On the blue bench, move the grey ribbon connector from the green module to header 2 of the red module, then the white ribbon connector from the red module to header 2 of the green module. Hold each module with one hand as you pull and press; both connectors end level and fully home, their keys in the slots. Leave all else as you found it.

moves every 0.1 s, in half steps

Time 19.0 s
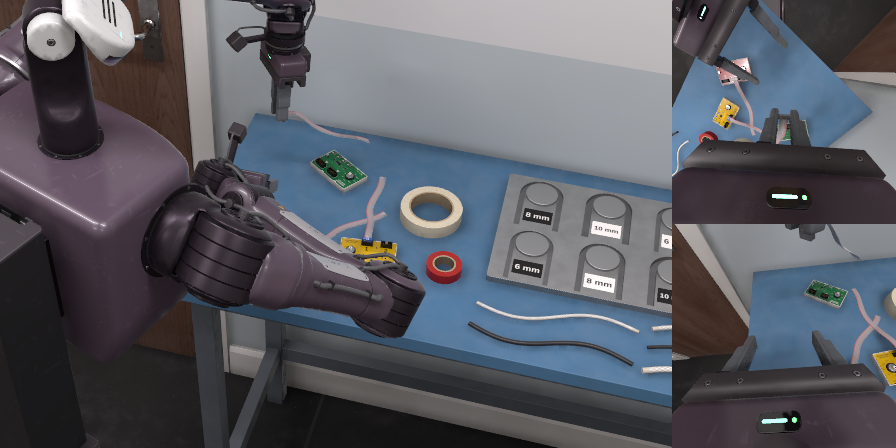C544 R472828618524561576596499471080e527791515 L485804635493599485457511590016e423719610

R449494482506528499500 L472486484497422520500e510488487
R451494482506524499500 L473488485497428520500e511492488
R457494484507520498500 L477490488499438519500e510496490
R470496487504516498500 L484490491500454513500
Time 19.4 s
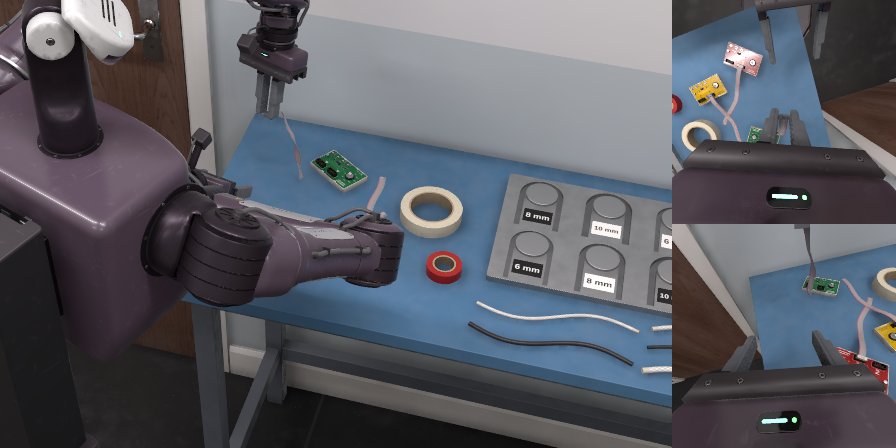C544 R462826615537557573589500455080e521784532 L480801633488597479418502557016e424715608

R482498491501510498500 L489494492500470510500
R489498494500506500500 L495498494501484506500
Le508500493
hold
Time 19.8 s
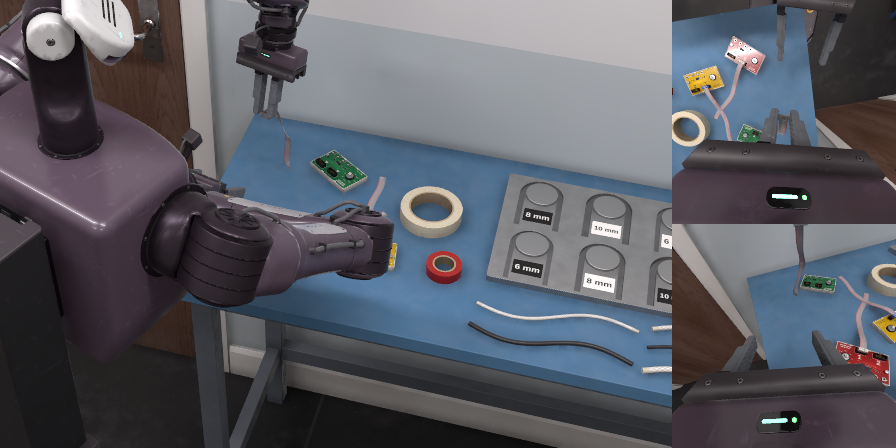C544 R460826615540557572587500451080e518784535 L479801632487597478412499548016e424715608

hold
L497498498
hold
hold
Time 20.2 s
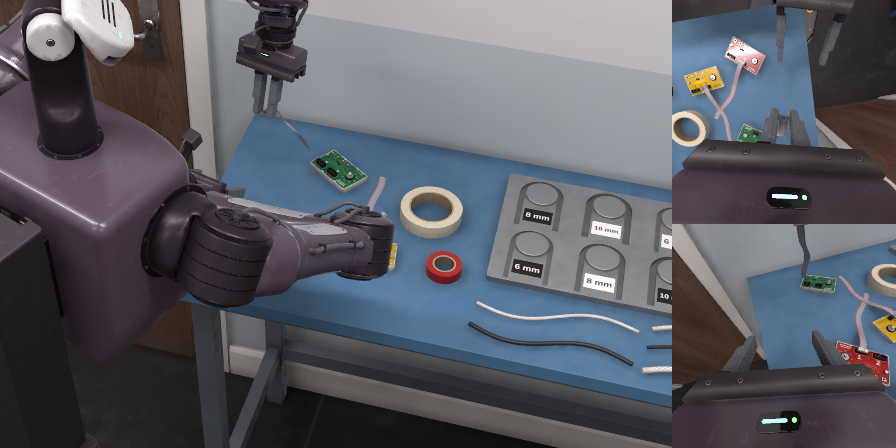C544 R460826615540557572587500451080e518784535 L479801632487597478413499548016e424715607

R502502501
R503502502
hold
R500498497
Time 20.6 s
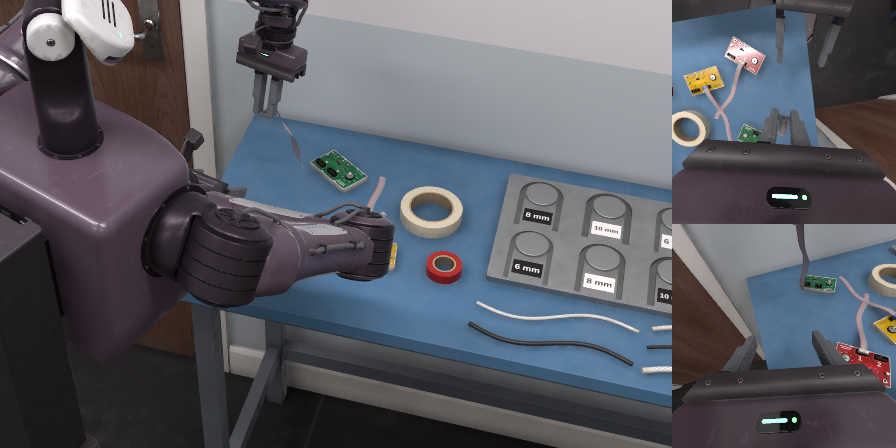C544 R461827615540557572587500451080e518784535 L479801632487597478413499549016e424715607

hold
hold
hold
B498501496
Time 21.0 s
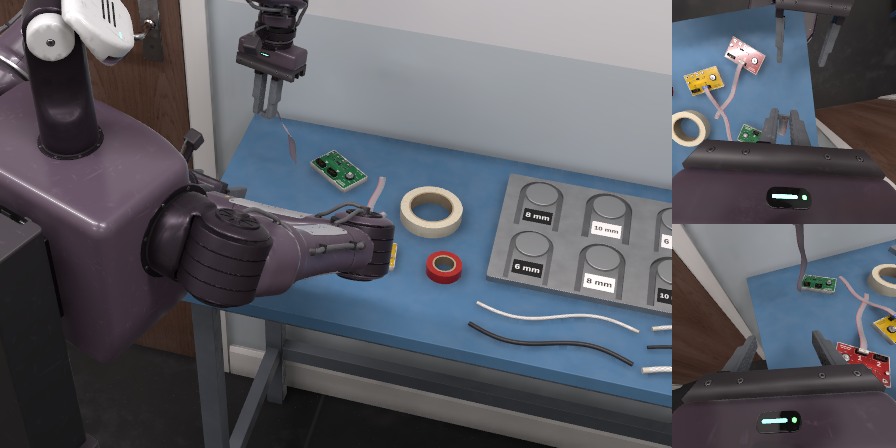C544 R461827615540557572587500451080e518784535 L479801632487597478413499549016e424715607

B494504485
B488507470
B482511455
B477515444
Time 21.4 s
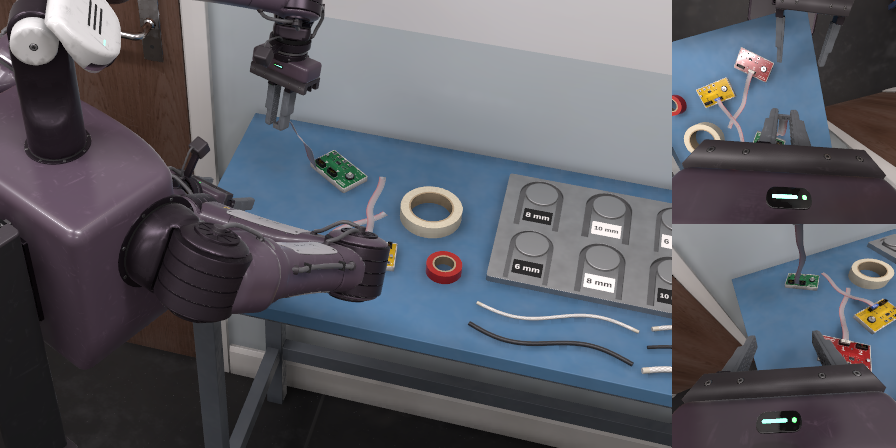C544 R465827609546557568583500444080e515784524 L485801625485597479417500556016e427715605

B474517436
B472518432
B472518432
B475516436
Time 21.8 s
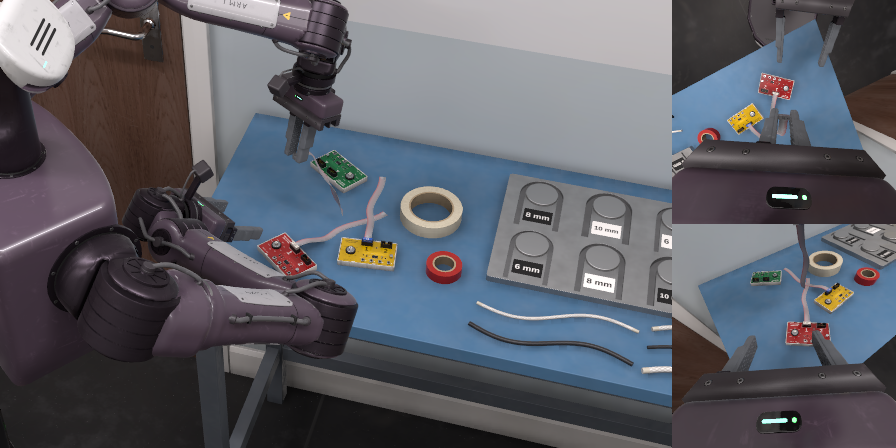C544 R472826590560557556568500427080e503784500 L494801601481597483432499573016e433715596

B478514444
B482511456
B488508469
B494504485
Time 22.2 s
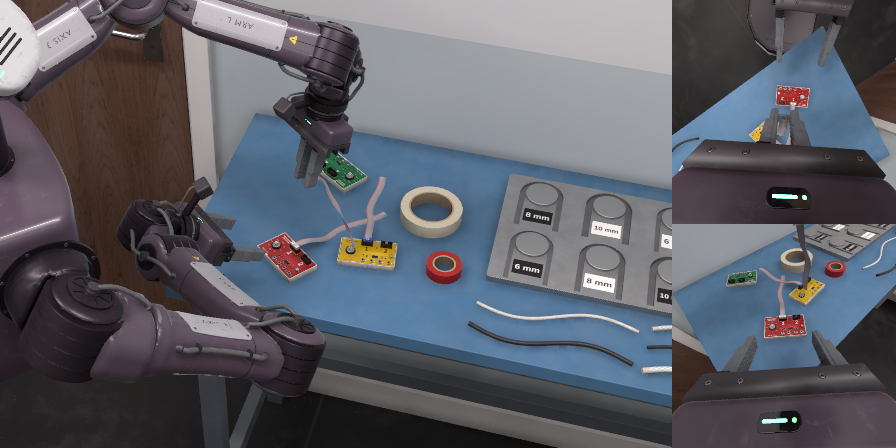C544 R474826580567557548558500419080e493784484 L498801588479597486441499581016e438715589

hold
hold
hold
hold
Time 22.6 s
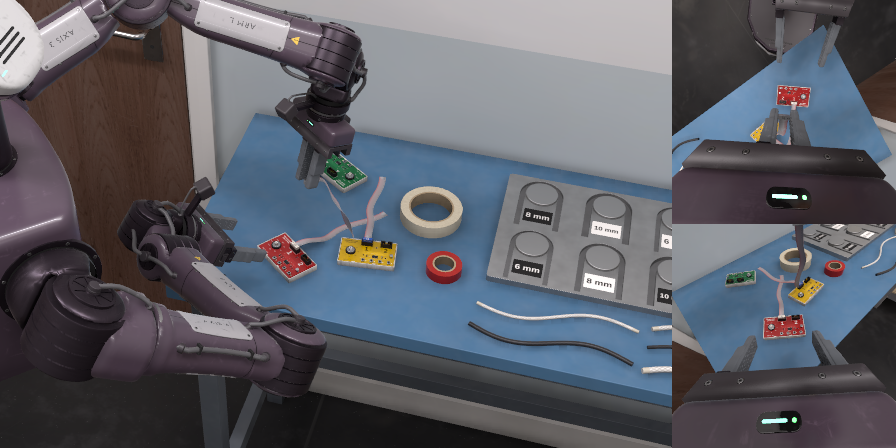C544 R475827581567557548558500419080e492784484 L498801588479597485441499581016e437715589

L492496497500500500500
L494498498
hold
hold
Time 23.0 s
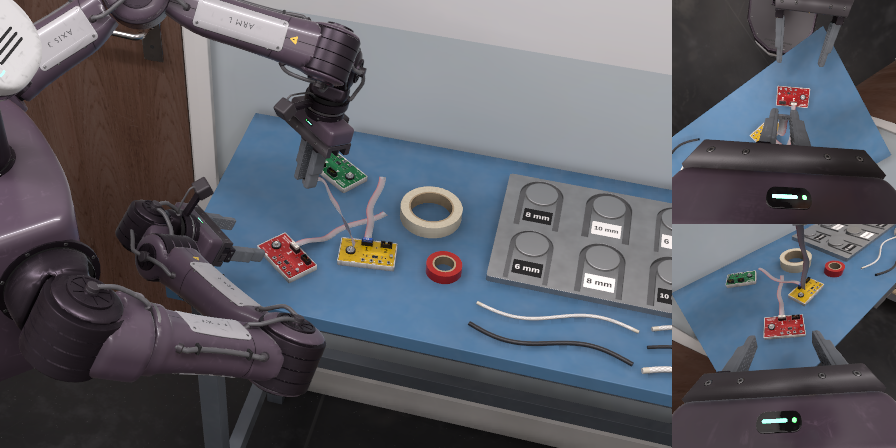C544 R474827580567557548559500419080e492784484 L498801588479597485441499581016e437715589

hold
hold
hold
hold
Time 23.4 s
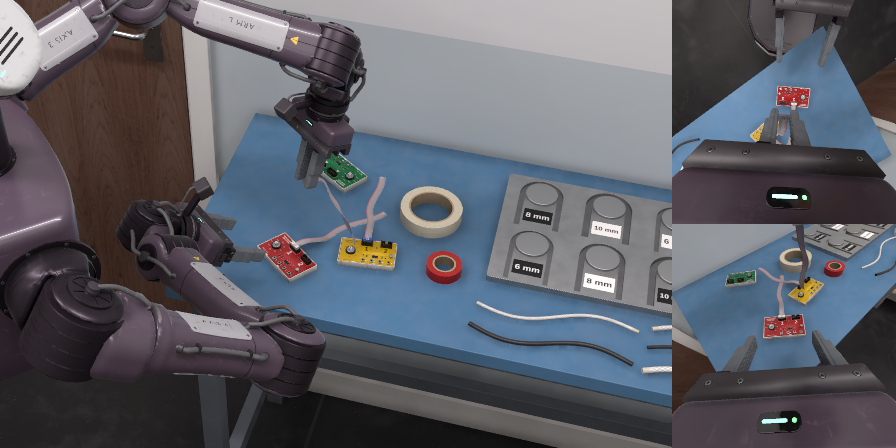C544 R474827580567557548558500419080e492784484 L498801588479597485441499581016e437715589

hold
hold
hold
hold
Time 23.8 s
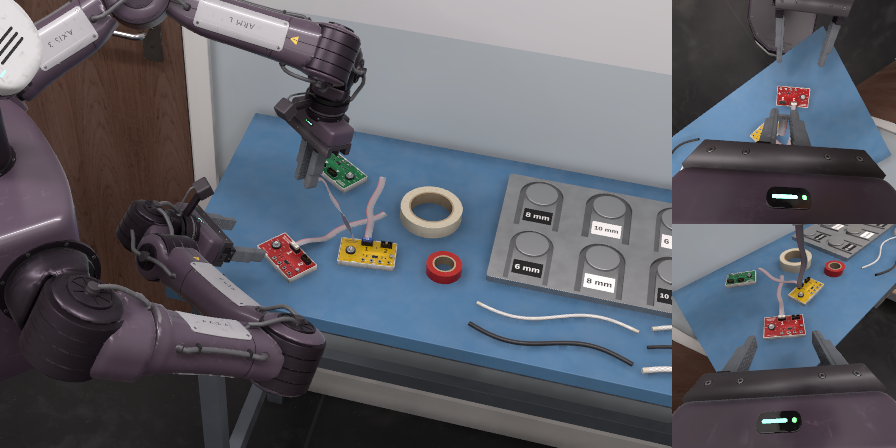C544 R474827580567557548559500419080e492784484 L498801588479597485441499581016e437715589

hold
hold
hold
hold
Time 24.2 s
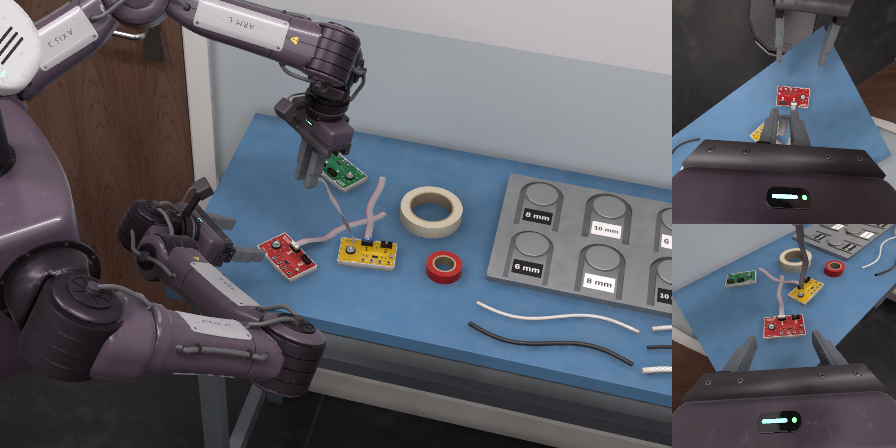C544 R474827580567557548558500419080e492784484 L498801588479597485441499581016e437715589

R500502500500500500530 L497506498
R503506502 L497516498
R506510505 L497530498
R508514506 L496544499
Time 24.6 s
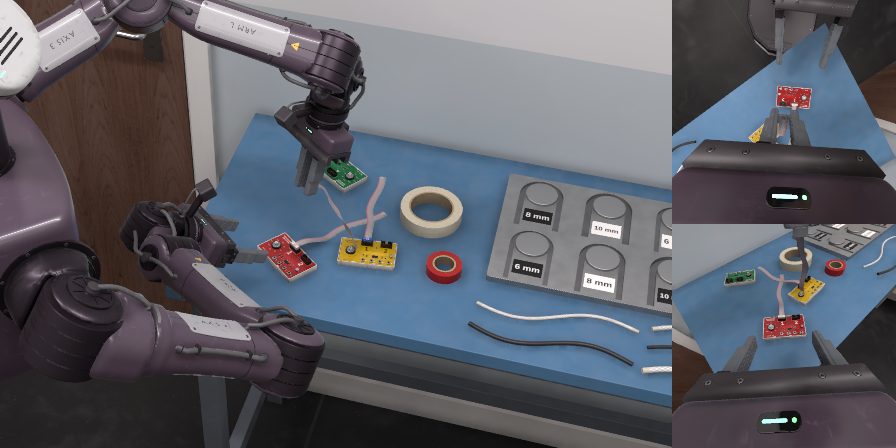C544 R476828581567557548558500419082e492785484 L498806588479597485441499581016e438717590

R511522508501500498500 L496556499
R514526511 L497564498
R516524512 L498568499
R516526512 L498570499
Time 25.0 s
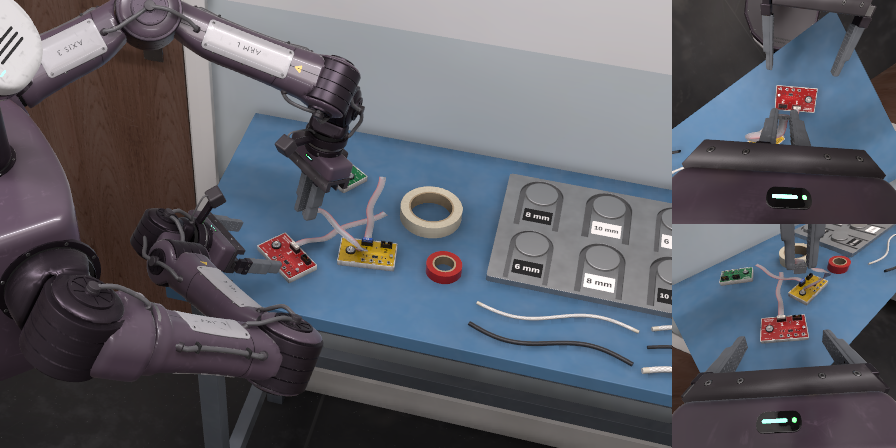C544 R479834584567557548558500419110e492785484 L498821588479597485441499581016e440726592

R514526511 L497570498
R514526511 L497568498
R513522510501498498500 L497558498
R510518507 L497546498
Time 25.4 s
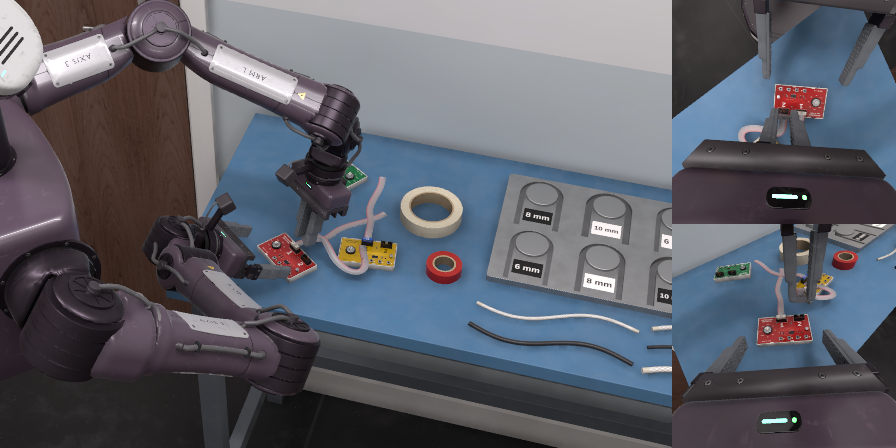C544 R482839586567556549559500419110e491786485 L498834588479597485441499581016e442735593

R506510505 L497532498498500499500
R503506502 L497520498e506530495
R500502500 L496508499
hold
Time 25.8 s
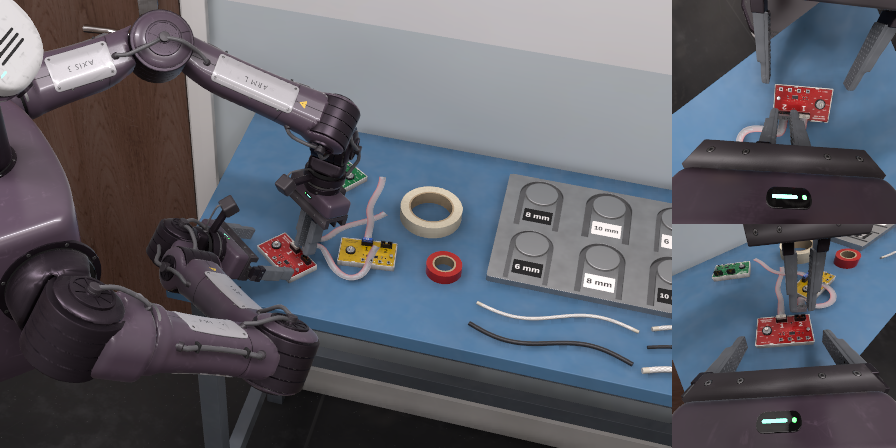C544 R484841588567556549559500419110e490787486 L498839588479597484441500581016e442740593

hold
hold
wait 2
L500498497
hold
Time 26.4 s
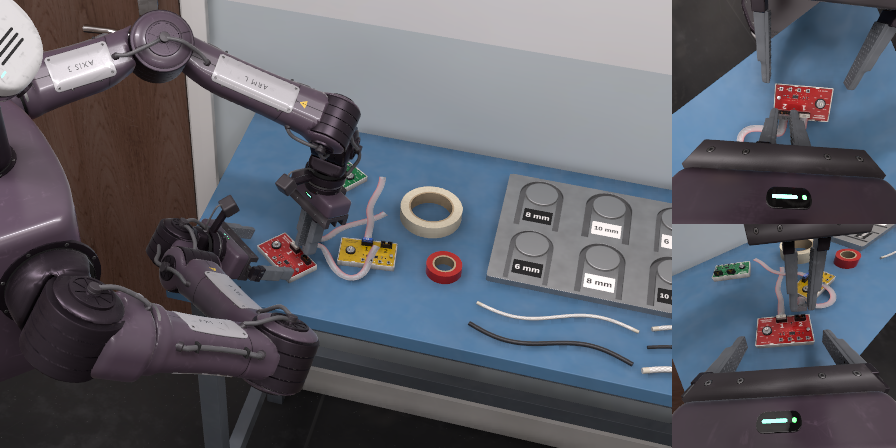C544 R483841588567556549559500419110e490787486 L498839588479597484441500581016e442740593

hold
hold
R502502501 L496500499
R505506504 L496502499
R508510506 L496504499
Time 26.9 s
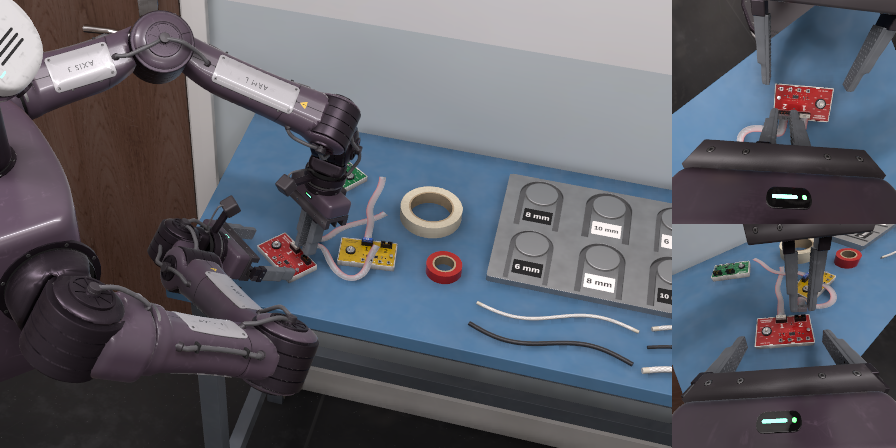C544 R484842588567556549559500419110e490787486 L498839588479597484441500581016e442740593

R511514508 L496504499
R513516510 L496504499
R513514510 L496504499
R511512508
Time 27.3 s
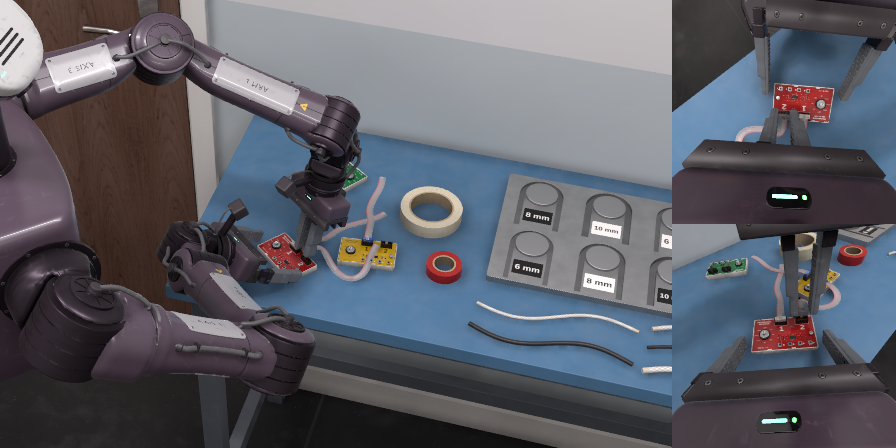C544 R487846590567556549559500419110e489788487 L498841589479597484441500581016e442741593

R510510507
R506506505
R503504502502502501500
hold
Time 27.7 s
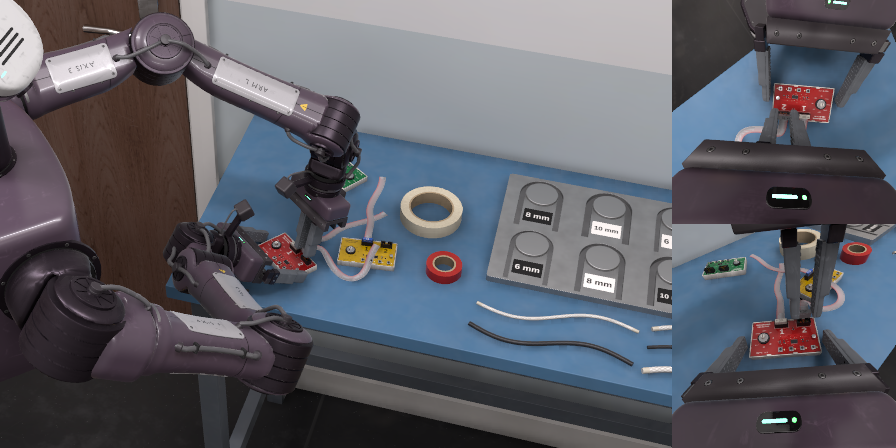C544 R489847592567556549559500419110e488788487 L498841589479597484441500581016e442741593

R500498497500500500500
hold
hold
R498498499500500500470
hold
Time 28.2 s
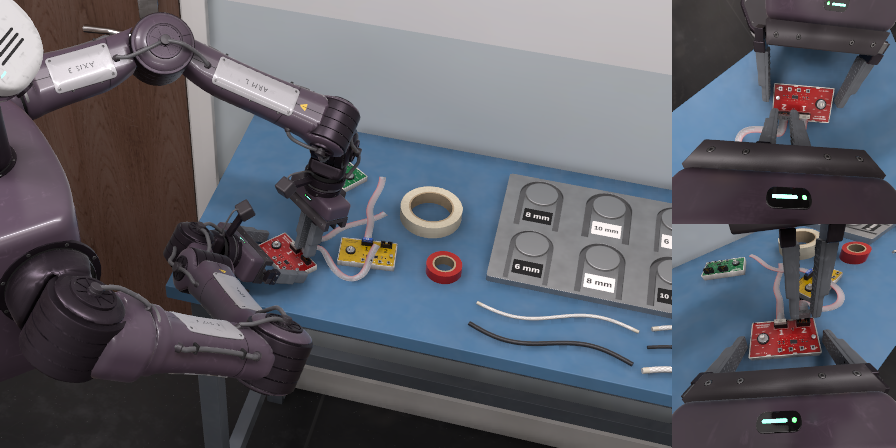C544 R489848592567556549558500419110e488789487 L498841589479597484441500581016e442741593

R498500499
hold
hold
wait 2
L497500498
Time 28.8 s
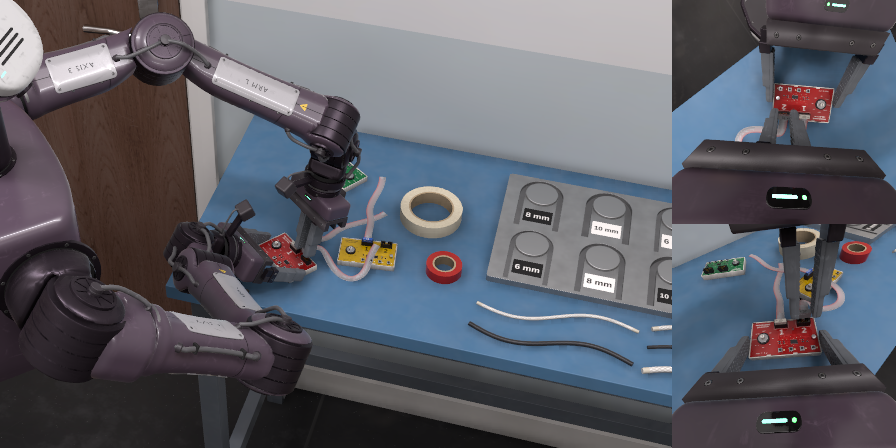C544 R489848592567556548558500419099e488789487 L498841589479597484441500581016e442741593

R498500499 L495502496
R498502499 L495502496503500500500
R498504499 L497504498
R498506499
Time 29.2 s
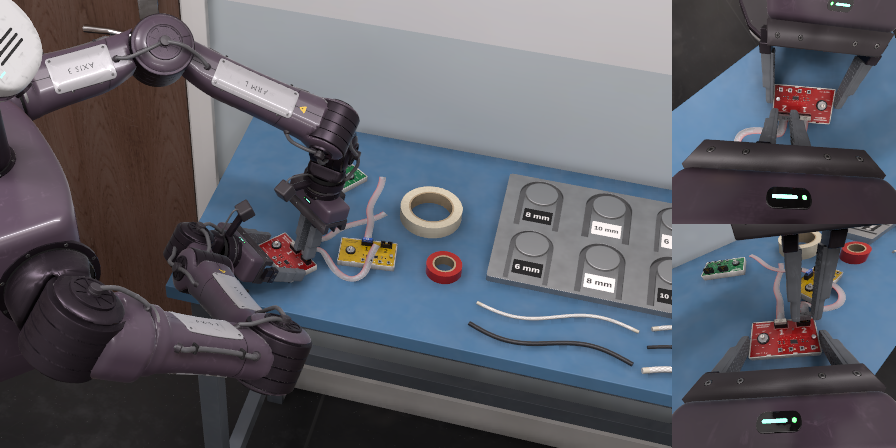C544 R489848592567556549558500419099e488789487 L498842588479597486441499581016e442742593

L498502499
hold
hold
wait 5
L496500502498500499500
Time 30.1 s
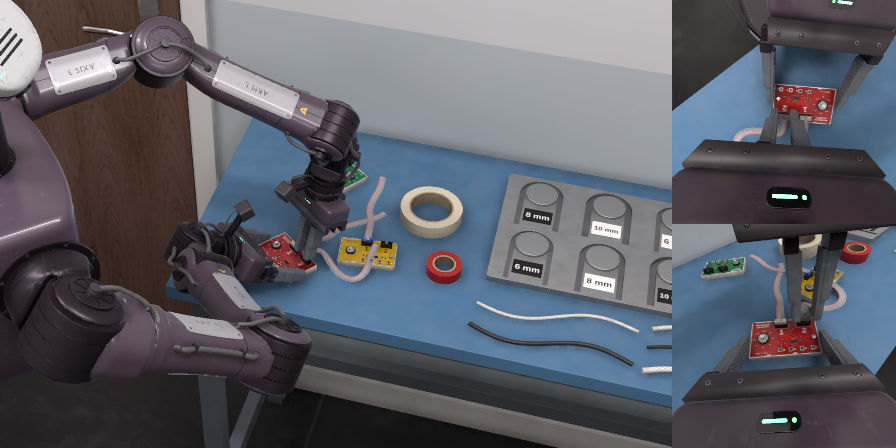C544 R489848592567556549558500419099e488789487 L498842588479597486441500581016e443742592

L496502502497500500500
L497504500
L497504498
L497506498
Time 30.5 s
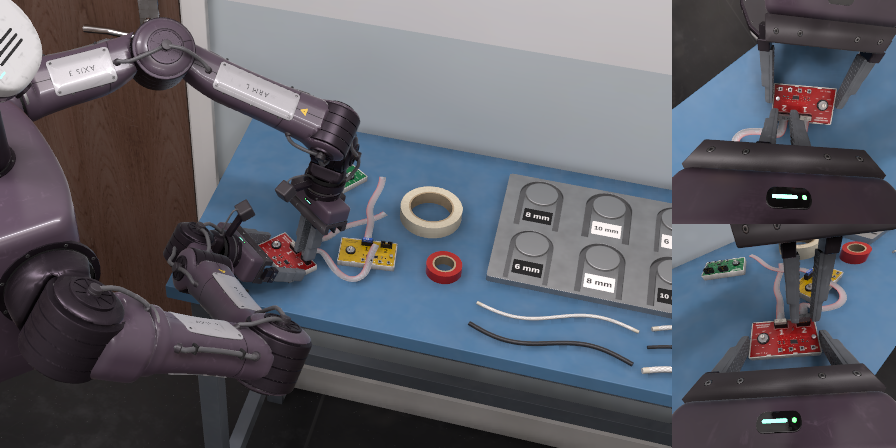C544 R489848592567556549558500419099e488789487 L498843589479597484441500581016e443743592

L496508499e505520494
L496508499
L496512499
L496516499
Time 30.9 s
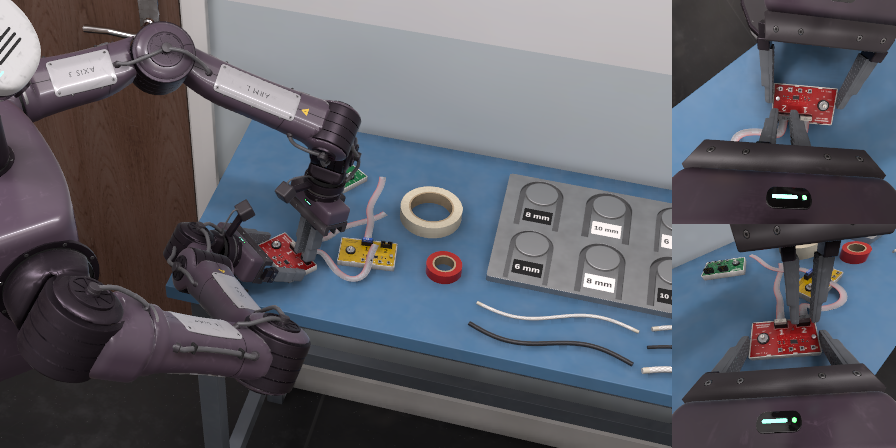C544 R489848592567556549558500419099e488788487 L498844589479597484441500581016e443745592

L496520499
L496522499
L496522499
L496520499
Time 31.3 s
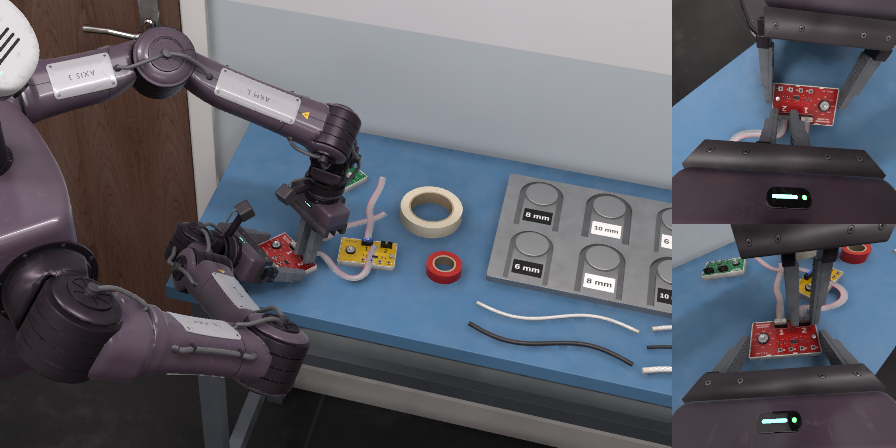C544 R489848592567556549558500419099e488789487 L498845589479597484441501581016e443746591

hold
hold
L496514499
L496508499
L496500499
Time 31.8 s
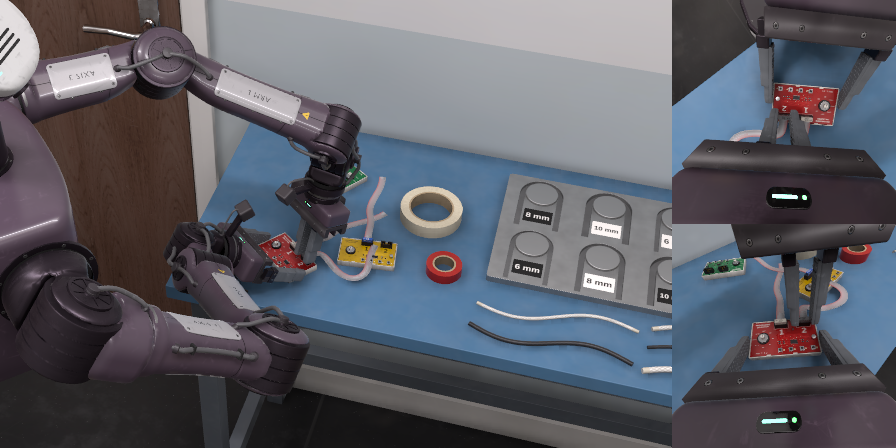C544 R489848592567556549558500419099e488789487 L498845589479597484441500581016e443746591

L496496499
L496494499
R500506497
R500506497500500500500
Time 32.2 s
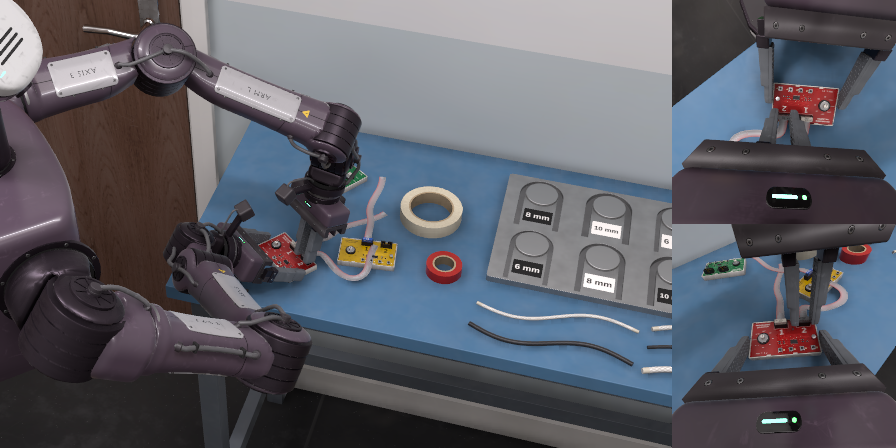C544 R489848592567556549558500419099e488788488 L498844589479597484441500581016e443745592

hold
hold
R498498499500500500500 L497498498
hold
hold
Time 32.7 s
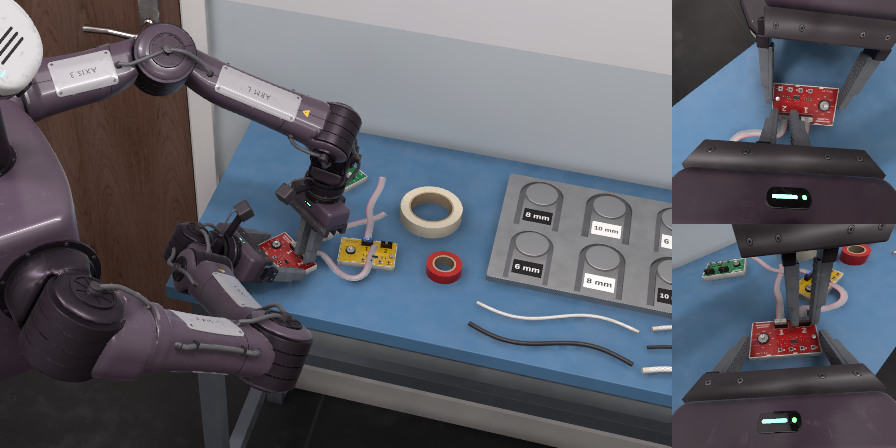C544 R489848592568555549558500419099e488788488 L498844589479596484441500581016e443745592

hold
R497498498500500500511 L497498498500500500510
L497498498500500500509
hold
R498500499
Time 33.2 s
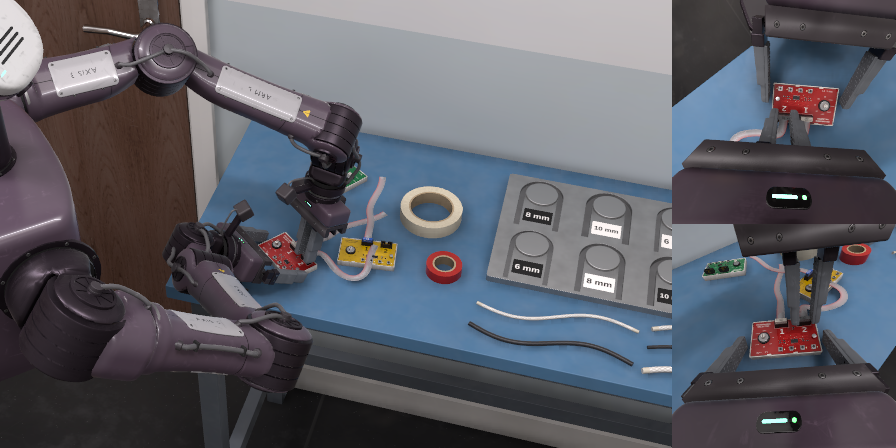C544 R489848592567555549558500419110e488788488 L498844589479596484441500581019e443745592

hold
hold
hold
R500500497 L496494499
R500504497 L496488499
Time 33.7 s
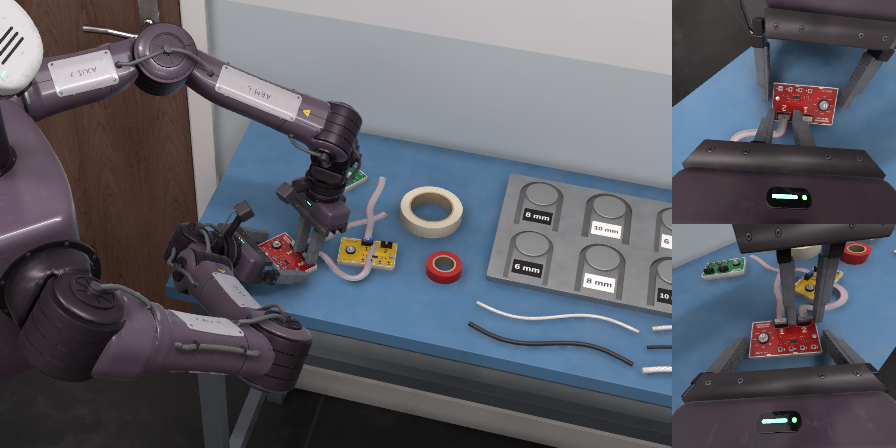C544 R489848592568555549558500419110e488788488 L498844589479596484441500581025e443745592

L494482501
R498498499 L492478504
R500496500 L487482515
R502496501 L479492525
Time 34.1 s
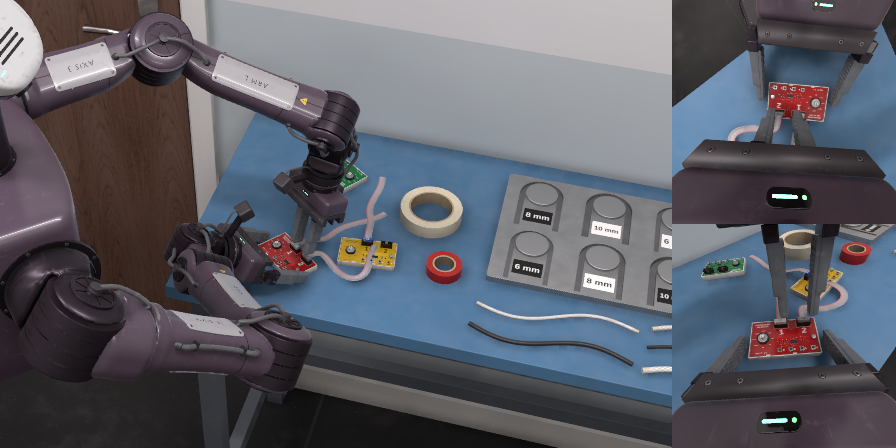C544 R490848592568555549558500419110e488788488 L496840591479597484441500581025e442742594

R506496505502500497500 L480500527
R514498511505500494500 L482506524
R517498510505500494500 L487510515
R512496507504498495500 L492510504
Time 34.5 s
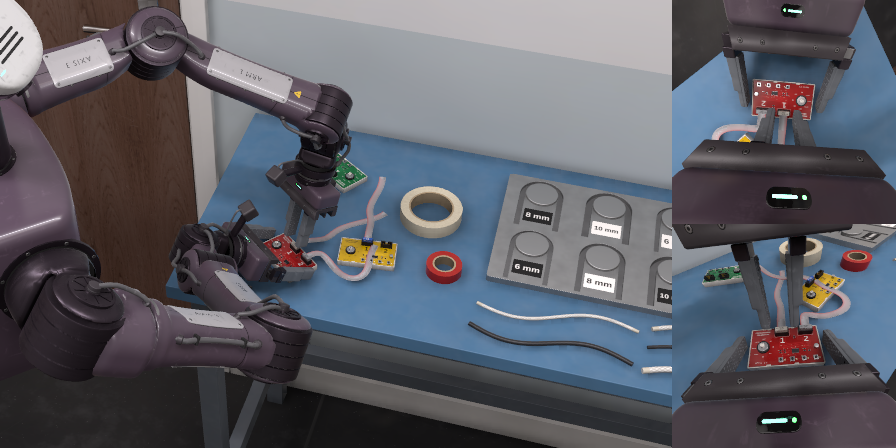C544 R492848594569552550558500419110e488786490 L494842596479596484441500581025e439742598

R506496502 L497506498
R501498498501500498500
hold
hold
hold
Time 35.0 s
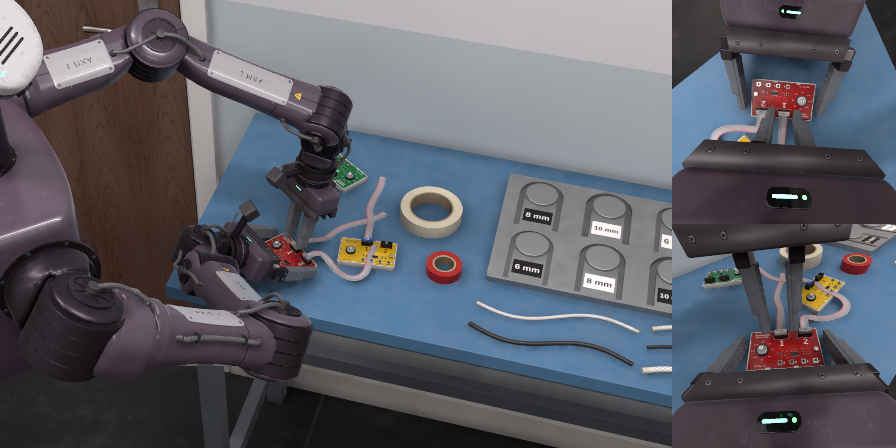C544 R493848595570550551559500419110e488786490 L494842596479596484441500581025e439743598

hold
hold
L496498495
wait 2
R498498499500500500470
hold
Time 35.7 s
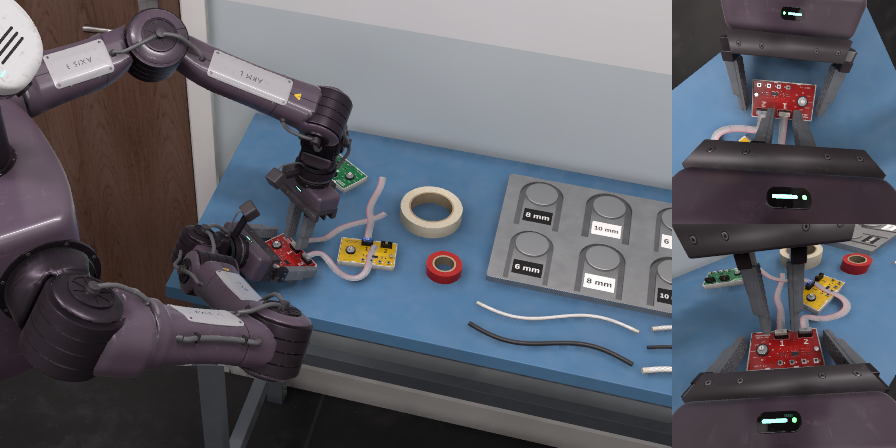C544 R493848595570550551559500419110e488786490 L494842596479596484441500581025e439743598

hold
hold
hold
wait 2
R500502497 L497500498
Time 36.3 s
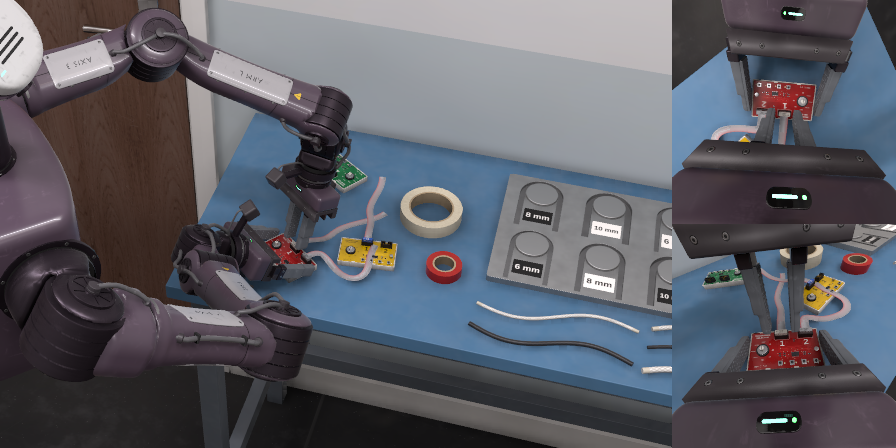C544 R493848595570550551559500419099e488786490 L494842596479596484441500581025e439743598

R500506497 L497502498
R500512497 L497506498503502500500
R500518497 L498508499
R500522497 L498508499
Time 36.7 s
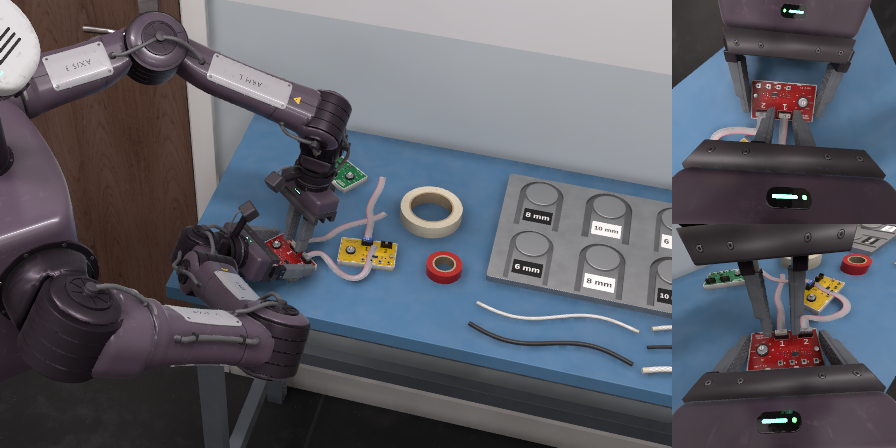C544 R493848595570549551559500419099e488785491 L493844595479597486442499581025e440744597

R500526497 L499506502
R500528497 L500504503
hold
hold
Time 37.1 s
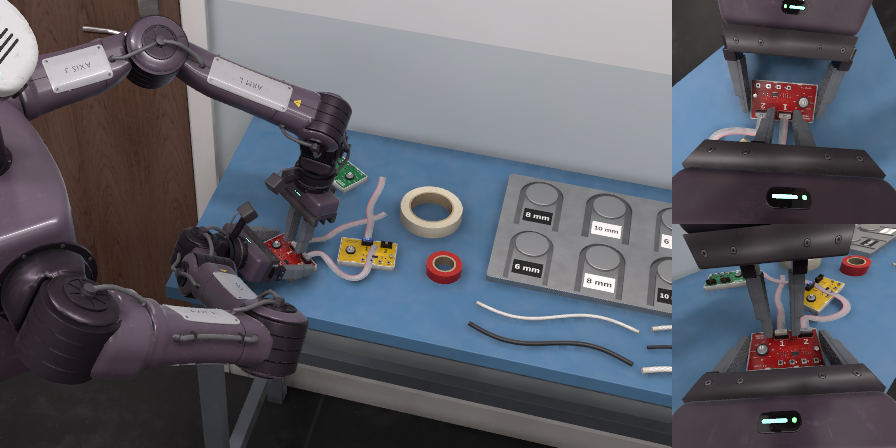C544 R493848595571548551559500419099e488785492 L493844596479597486442499581025e440745596

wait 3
L500500503
L501502506
hold
hold
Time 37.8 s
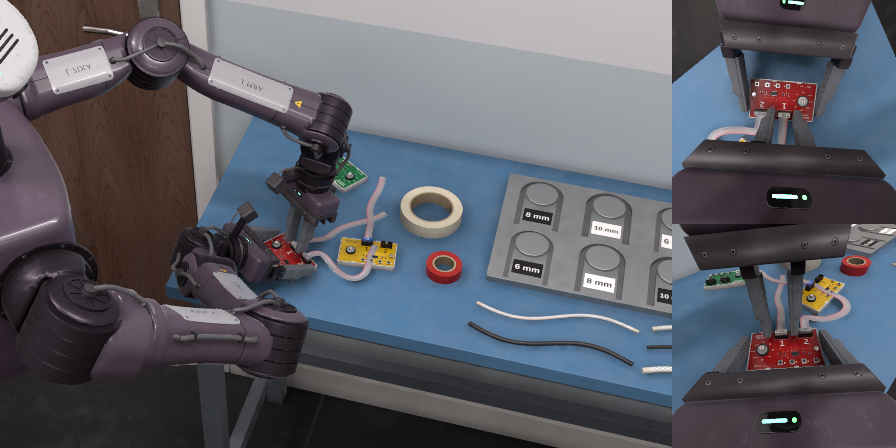C544 R493848595571548551559500419099e488785492 L494845596479597486442499581025e440745596

hold
L499498502500500500475
hold
hold
hold
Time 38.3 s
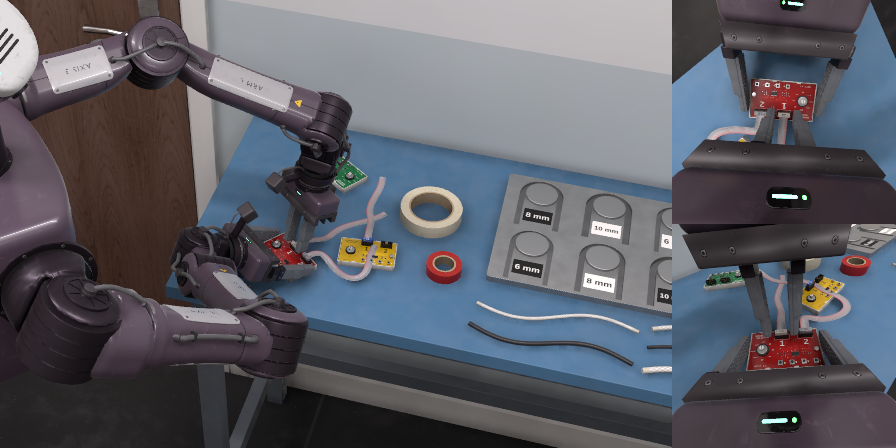C544 R493848595571548551559500419099e488785492 L494845596479597486442499581018e440745596

hold
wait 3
L499498502
L499494502
L499490502
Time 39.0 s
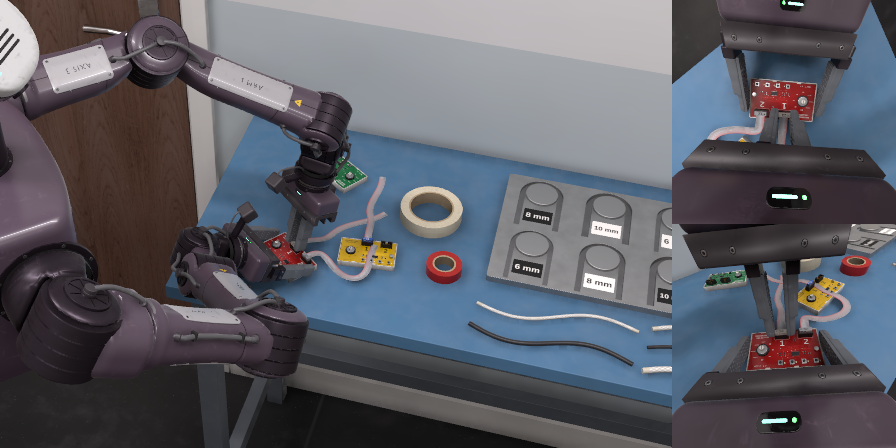C544 R493848595571548551559500419099e488785492 L494845596479597486442499581016e440745596

L499486502
L499482502
L500480500
L500482500
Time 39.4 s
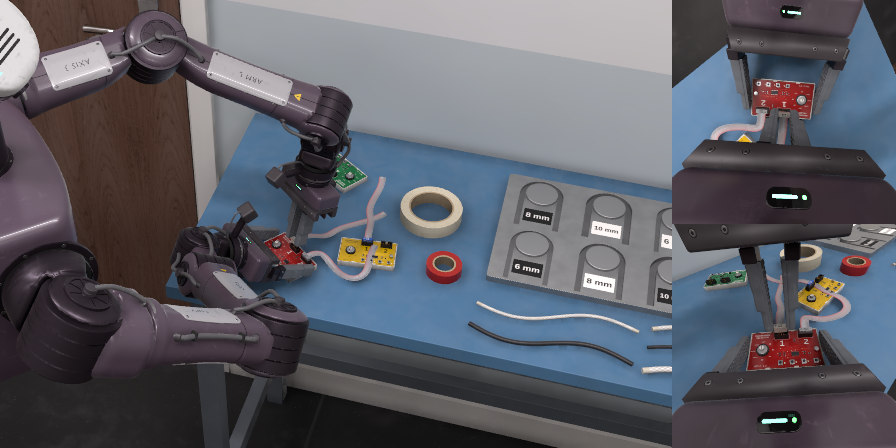C544 R493848595571548551558500419099e488785492 L494841596479597486442499581016e440743597

L498492499
R500520497 L499496502
R500514497 L499494502
R500508497 L497494500
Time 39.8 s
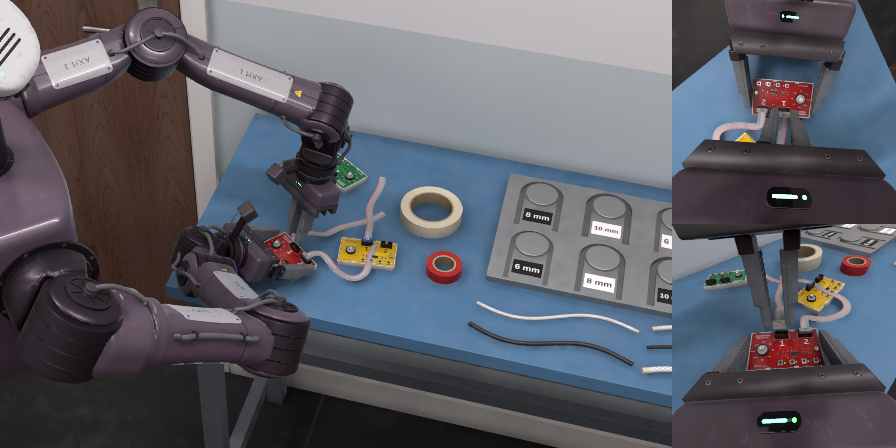C544 R493848595571549551559500419099e488785492 L494840597479597486442499581016e440742597

R500504497 L498494499
hold
R498504496
hold
hold
